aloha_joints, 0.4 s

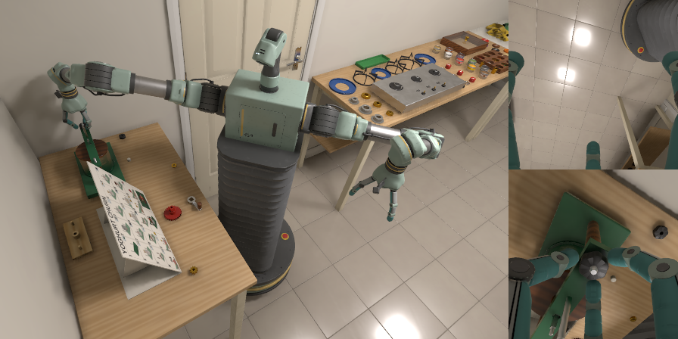R joints 126 53 95 72 35 78 -92, 109 -772 182, 0 0 -100, -69 73 0, 36, tips 0 -26 146, 22 12 147, -22 13 146. L joints 132 97 -100 133 -137 156 -115, 241 440 286, 1 0 -100, 0 -100 0, 142, tips 0 82 147, 71 -41 147, -71 -41 147. Torso joints 429. Base. Camera 994 133 1113, -67 -11 -73, -23 97 7
[2.305, 1.684, -1.742, 2.321, -2.391, 2.716, -2.008, 1.00, 0.000, 0.082, 0.147, 0.071, -0.041, 0.147, -0.071, -0.041, 0.147, 2.196, 0.926, 1.664, 1.253, 0.604, 1.365, -1.609, 0.25, 0.000, -0.026, 0.146, 0.022, 0.012, 0.147, -0.022, 0.013, 0.146, 0.429, 0.000, 0.000, 0.000]

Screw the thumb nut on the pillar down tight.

[2.305, 1.685, -1.742, 2.321, -2.391, 2.716, -2.008, 1.00, 0.000, 0.082, 0.147, 0.071, -0.041, 0.147, -0.071, -0.041, 0.147, 2.380, 0.940, 1.704, 1.250, 0.438, 1.228, -2.147, 0.26, 0.000, -0.027, 0.146, 0.023, 0.013, 0.147, -0.023, 0.013, 0.146, 0.429, 0.000, 0.000, 0.000]
